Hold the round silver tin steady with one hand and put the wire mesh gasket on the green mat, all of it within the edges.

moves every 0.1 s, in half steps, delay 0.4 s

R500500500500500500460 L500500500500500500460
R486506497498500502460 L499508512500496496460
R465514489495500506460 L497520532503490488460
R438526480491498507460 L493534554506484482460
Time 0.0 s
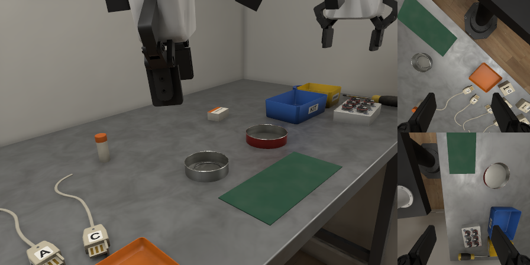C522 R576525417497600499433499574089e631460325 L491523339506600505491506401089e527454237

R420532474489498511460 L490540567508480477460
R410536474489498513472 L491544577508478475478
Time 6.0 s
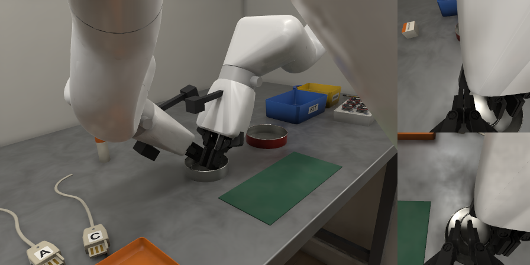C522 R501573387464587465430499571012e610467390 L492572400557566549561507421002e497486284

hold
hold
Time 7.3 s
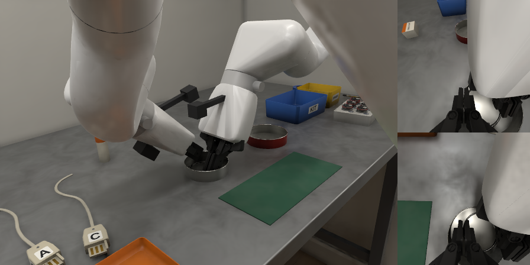C522 R501575387464586465430499571002e609467390 L492572400557567549561507421002e497485284

R513444511
R517432516
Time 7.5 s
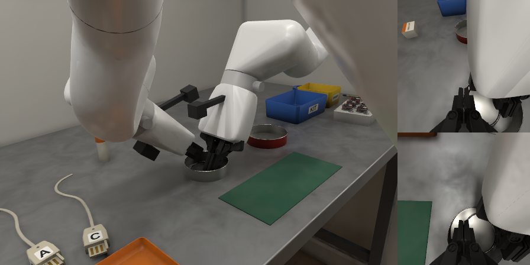C522 R501575387464586465430499571002e609467390 L492572400557566549561507421002e497485284

R518422518
R519418514
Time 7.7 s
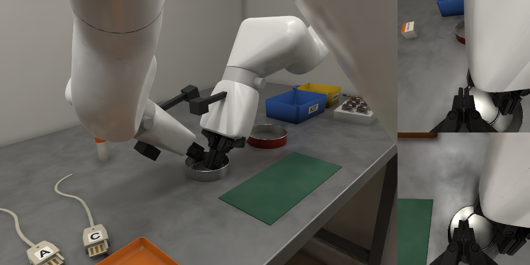C522 R502572388464586465430499572001e610467390 L493572400557566549560507421002e497485284

R517416510
R513428507
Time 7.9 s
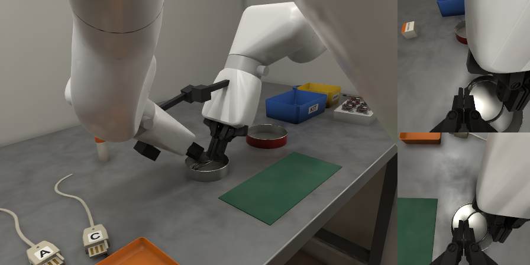C522 R504564390463586466430499572001e615462385 L493572400557566549561507421002e497485284

R509444507
R508466503
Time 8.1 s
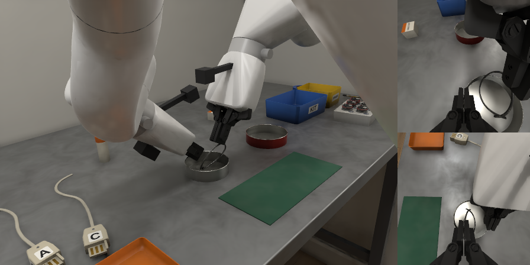C522 R506558391463586466430499572001e617461383 L493572400557566549561507421002e497485284

R504482502
hold
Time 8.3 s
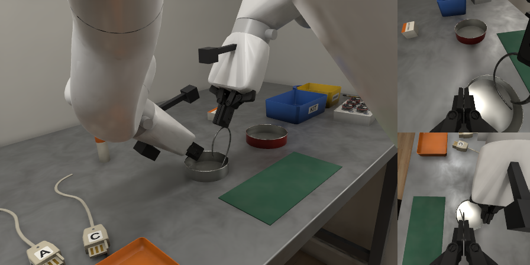C522 R508548392463587466430498572001e621457375 L493572400557566549561507421002e497485284

hold
hold
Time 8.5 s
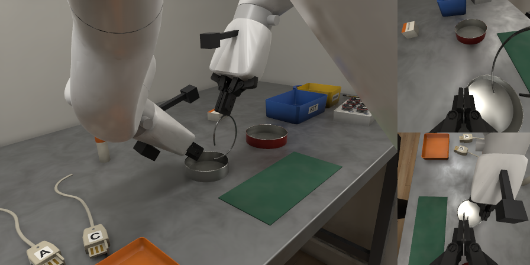C522 R509544392463587466430499572001e622456372 L492572400557566549561507421002e497485284

hold
hold
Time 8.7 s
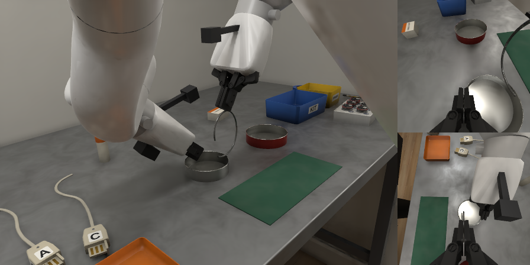C522 R509543392464587465430499571001e622456372 L492572400557566549561507421002e497485284

hold
hold
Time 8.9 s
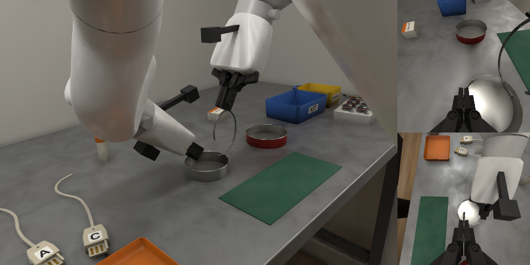C522 R509544393464586465430499571001e622456372 L492572400557566549561507421002e497485284

hold
hold
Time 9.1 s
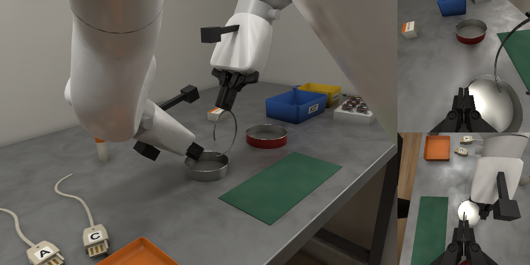C522 R509544393464586465430499571001e622456372 L493572400557566549561507421002e497485284

hold
hold
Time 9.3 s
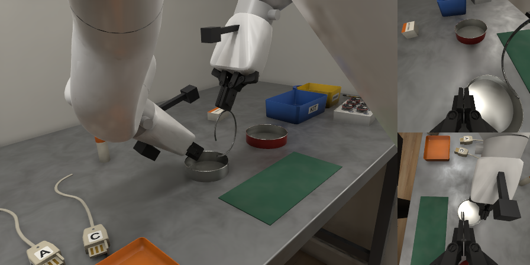C522 R509544393464586465430499571001e622456372 L493572400557566549561507421002e497485284

hold
hold
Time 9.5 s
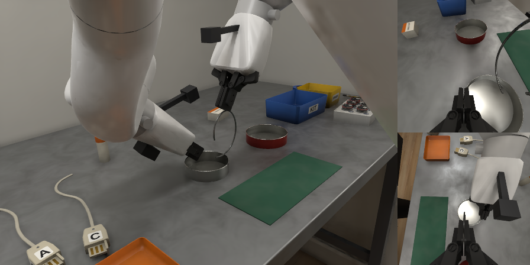C522 R509544393464586465430499571001e622456372 L493572400557566549561507421002e497485284

hold
hold
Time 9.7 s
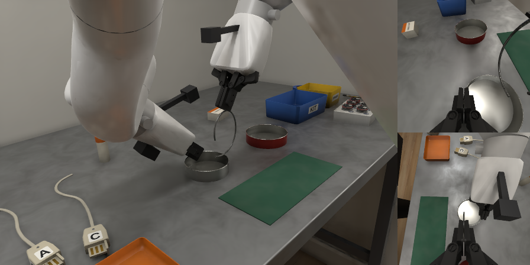C522 R509544393464586465430499571001e622456372 L493572400557566549561507421002e497485284

hold
hold
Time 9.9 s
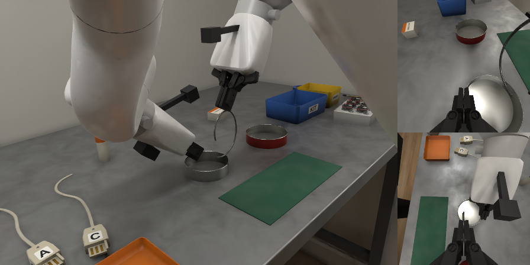C522 R509544393464586465430499571001e622456372 L493572400557566549561507421002e497485284

hold
hold
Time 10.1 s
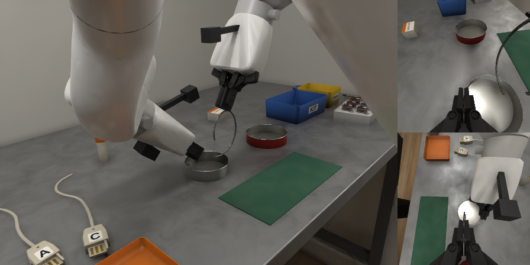C522 R509544393464586465430499571001e622456372 L493572400557566549561507421002e497485284

hold
hold
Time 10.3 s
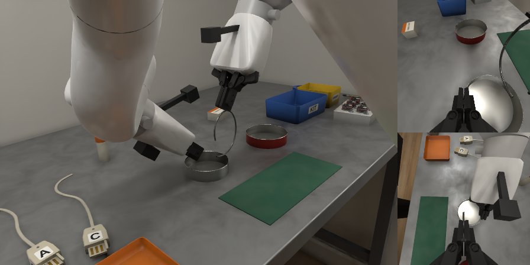C522 R509544393464586465430499571001e622456372 L493572400557566549561507421002e497485284

hold
hold
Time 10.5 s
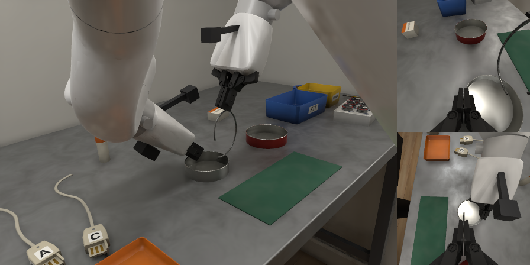C522 R509544393464586465430499571001e622456372 L493572400557566549561507421002e497485284

hold
hold
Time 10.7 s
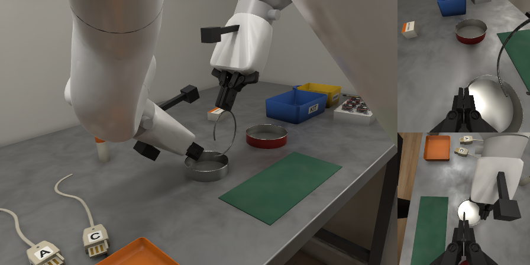C522 R509544393464586465430499571001e622456372 L493572400557566549561507421002e497485284

hold
hold
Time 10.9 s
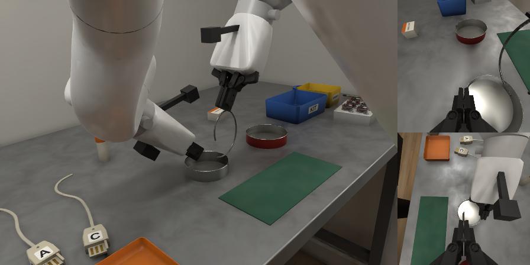C522 R509544393464586465430499571001e622456372 L493572400557566549561507421002e497485284

hold
hold
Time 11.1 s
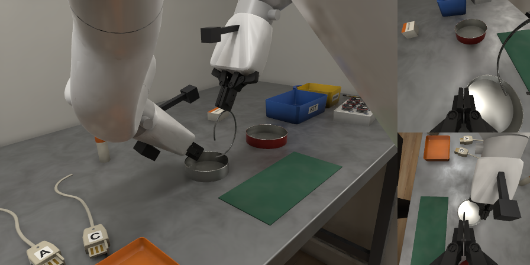C522 R509544393464586465430499571001e622456372 L493572400557566549561507421002e497485284

hold
hold
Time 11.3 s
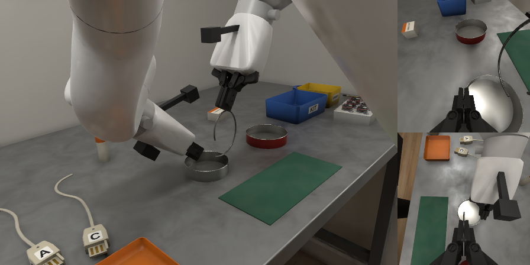C522 R509544393464586465430499571001e622456372 L493572400557566549561507421002e497485284

hold
hold
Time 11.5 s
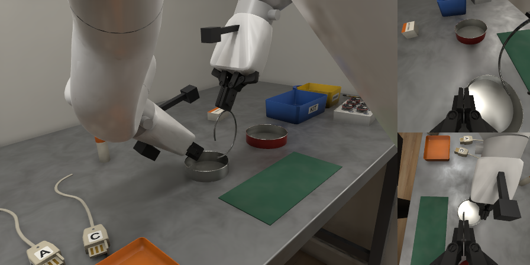C522 R509544393464586465430499571001e622456372 L493572400557566549561507421002e497485284

hold
hold
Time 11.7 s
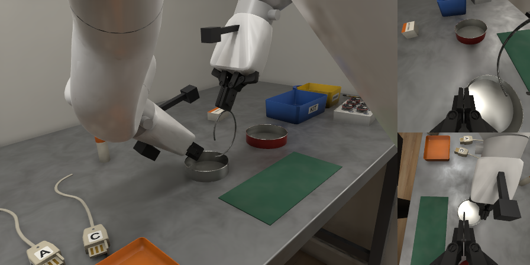C522 R509544393464586465430499571001e622456372 L493572400557566549561507421002e497485284

R523502494500500498500
R547506488
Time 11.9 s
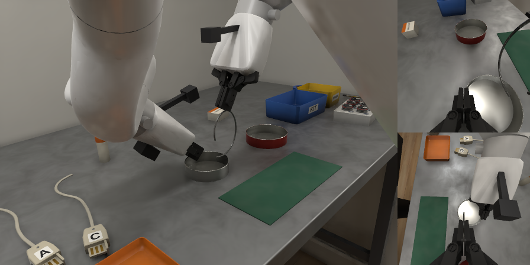C522 R509544393464586465430499571001e622456372 L493572400557566549561507421002e497485284

R572510483502502496500
R586512482504502496500 L500500500
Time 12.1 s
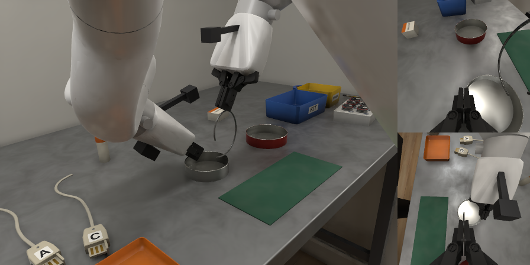C522 R509544393464586465430499571001e622456372 L493572400557566549561507421002e497485284

R594516481504502496500
R588522478502502496500e518510391
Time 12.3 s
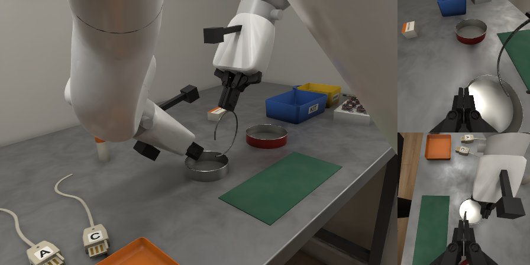C522 R512544392464587465430500571001e623456370 L493572400557566549561507421002e497485284

R571540476e513512427
R551552475500500496500
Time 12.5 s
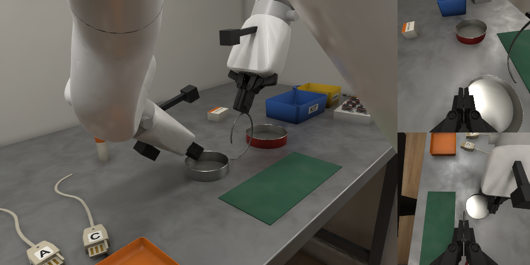C522 R522545390465588467431499572001e626454354 L492572400557566549561507421002e497485284

R536562477
R528562475
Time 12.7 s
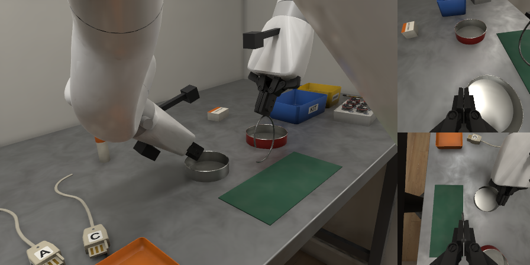C522 R529547388465588469431498573001e627454348 L493572400557566549561507421002e497485284

R525564472
R523558472
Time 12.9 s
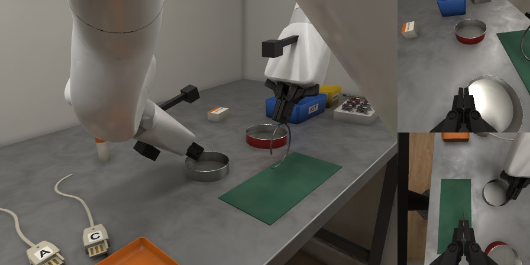C522 R537553385466589469431500573001e629456338 L492572400557566549561507421002e497485284

R520550478
R516544483
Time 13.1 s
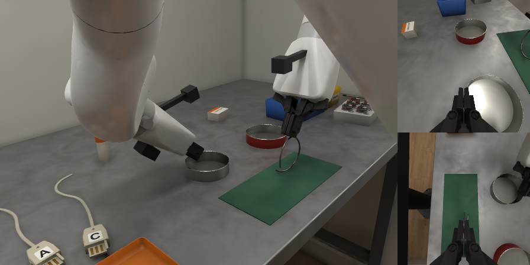C522 R540559383467589469431500573001e629456338 L493572400557566549561507421002e497485284

R511538489
R509532491
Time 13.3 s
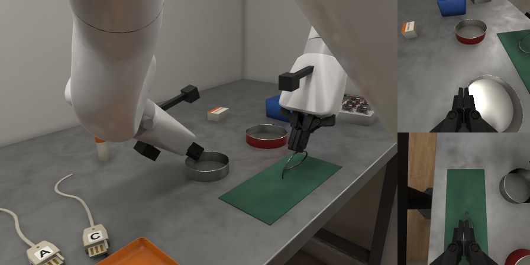C522 R541564380467589469431500573001e629456338 L493572400557566549561507421002e497485284

R504518496
hold
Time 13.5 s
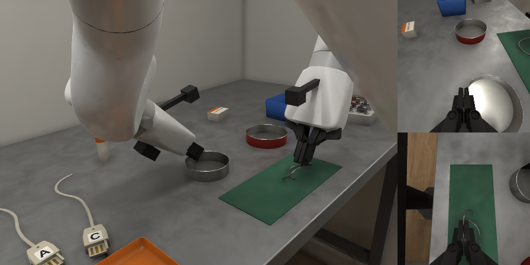C522 R544569378467589469431500573001e629456340 L493572400557566549561507421002e497485284

hold
hold
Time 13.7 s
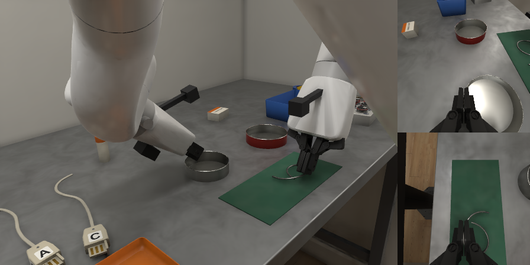C522 R545573377467589469431500573001e629455343 L493572400557566549561507421002e497485284

R500500500500500500540 L500500500500500500540
R500498500500500500540 L500498500500500500540
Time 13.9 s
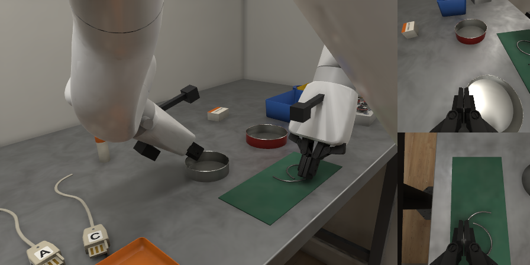C522 R545574377467589469431500573001e628455344 L493572400557566549561507421002e497485284

R500498500500500500540 L500498500500500500540
R500498500500500500540 L500498500500500500540
R500500500500500500540 L500500500500500500540
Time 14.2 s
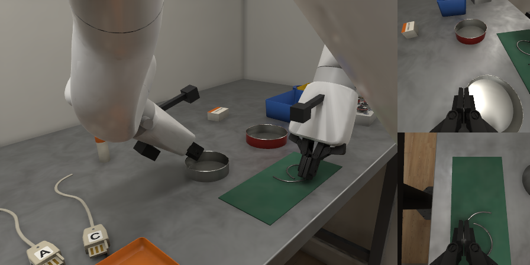C522 R545574377467589469431500573001e628455344 L493572400557566549561507421002e497485284

R500500500500500500540 L500500500500500500539
hold
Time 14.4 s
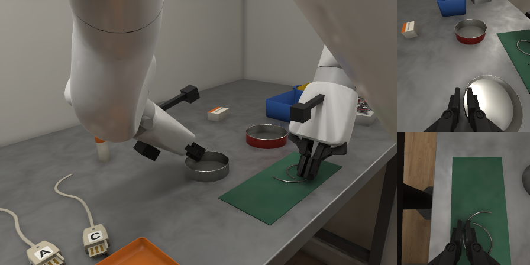C522 R545574377467589469431500573020e628455343 L493572400557566549561507421031e497485284

hold
R500498502 L500498500
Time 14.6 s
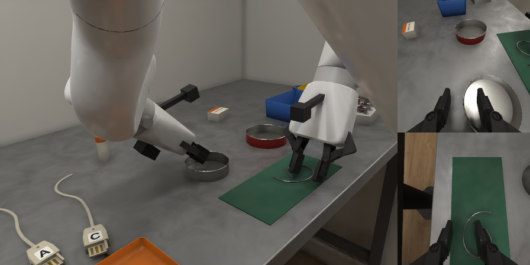C522 R545574377467589469431500573049e629455343 L493572400557566549561507421049e497485284

R504482504e505506470 L496482496
R507464509 L491462491498500502500
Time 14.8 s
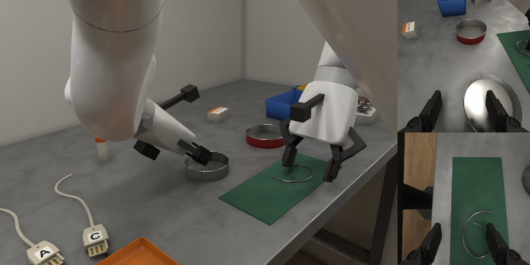C522 R545574377467589469431500573082e629455343 L493572400557566549561507421083e497485284

R515448513 L479444484491498509500
R524442524 L472444477481496514500
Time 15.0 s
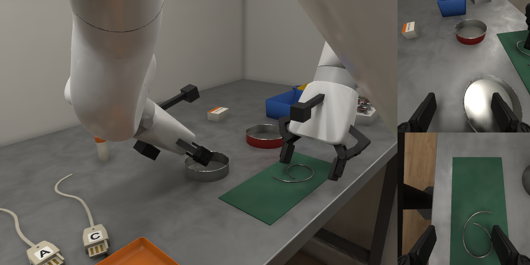C522 R545574377467589469431500573089e629455343 L493572400557566549561507421088e497485284

R531436529 L470442473474494520500
R533438531 L464442473474492522500
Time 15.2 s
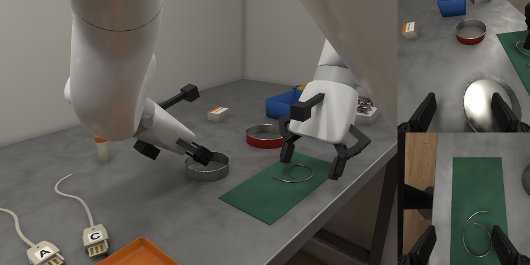C522 R545571377467589469431500573089e630456338 L492570400557566549561506421088e498483282

R528448527 L470452475476494520500
R520460520 L476462480480496516500
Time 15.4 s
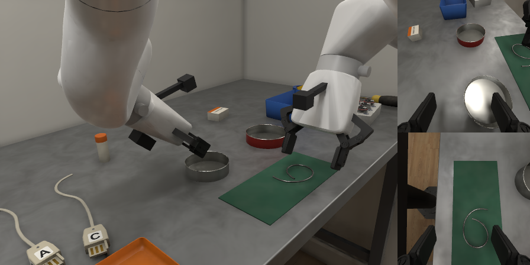C522 R547568378467589469432500573089e631457335 L490565399555569548561506421088e499482281

R511480511e497506488 L487480489487498511500
hold
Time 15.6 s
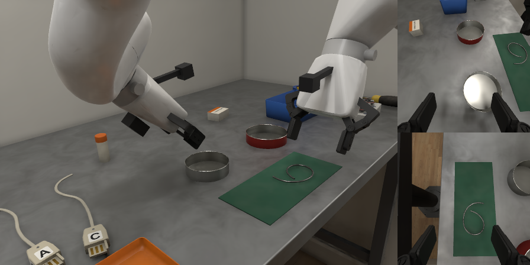C522 R550561381466589469432499573089e633458329 L487559396549576542562503422088e502478280

hold
R500500500
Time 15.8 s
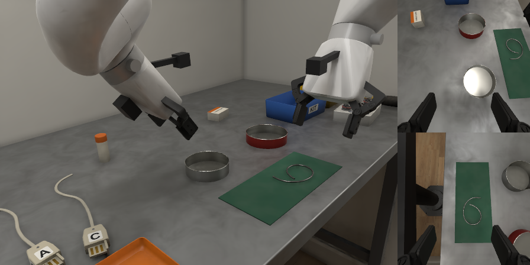C522 R553555384466589469432499573089e635460326 L484554393542583537564501423088e504476278

hold
L500500500
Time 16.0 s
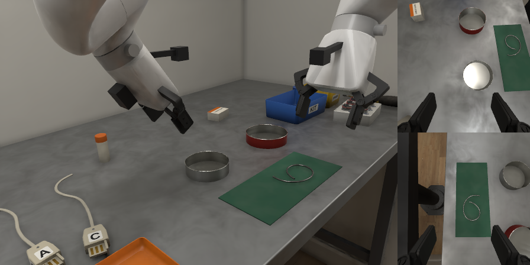C522 R554553385466589469432499573089e635460325 L483552391539586533565500424088e505475278

hold
hold
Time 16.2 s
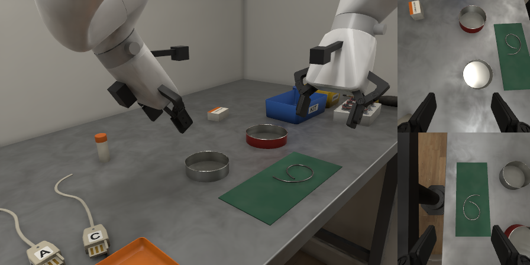C522 R554553385467589469431500573089e634461324 L482551391538587533565500424088e506475278

hold
hold
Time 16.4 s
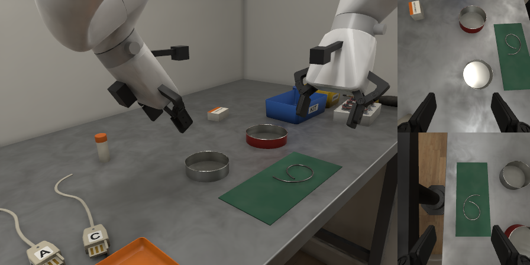C522 R554553385467589469431500573089e634461324 L483551391538587533565500424088e506475278

hold
hold
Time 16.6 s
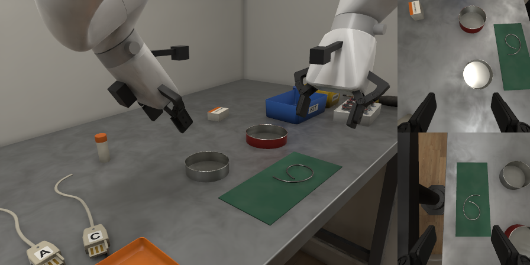C522 R554553385467589469431500573089e634461324 L482551391538587533565500424088e506475278

hold
hold
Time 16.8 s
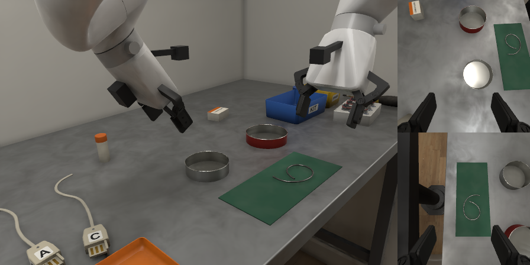C522 R554553385467589469431500573089e634461324 L482551391538587533565500424088e506475278

done
